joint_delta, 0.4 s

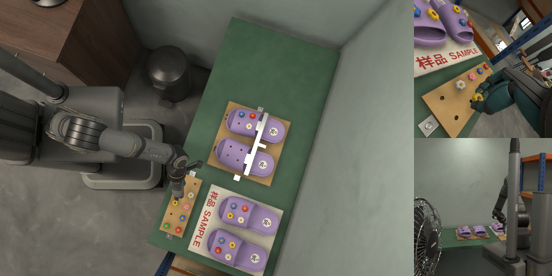R joints 25 30 10 115 -62 49 131, 414 -204 66, 1 0 -100, -13 -99 0, 17, tips 13 21 105, 19 49 106, 4 52 105. Torso joints 538. Base. Camera 510 -187 1236, 0 15 -99, 100 0 0

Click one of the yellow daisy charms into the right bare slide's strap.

R443420551523442459442486t501512497i499490496m500496499 B500500500
